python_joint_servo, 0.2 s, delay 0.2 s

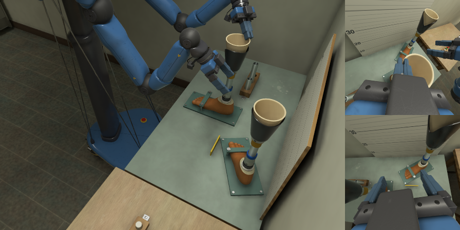R joints 10 23 129 0 -107 0, 586 -306 388, 70 -12 -71, -17 -98 0, 94. L joints -13 45 92 41 -95 -23, 664 -75 456, 33 -75 -57, -86 -48 14, 5. Torso joints 637. Base. Camera 491 -1100 1044, -10 67 -74, 99 15 0
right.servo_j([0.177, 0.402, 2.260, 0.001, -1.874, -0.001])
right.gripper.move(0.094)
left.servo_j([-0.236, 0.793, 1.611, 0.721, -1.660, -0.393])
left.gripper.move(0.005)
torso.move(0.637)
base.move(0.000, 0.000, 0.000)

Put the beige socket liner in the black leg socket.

left.servo_j([-0.239, 0.782, 1.607, 0.711, -1.653, -0.404])
left.gripper.move(0.000)
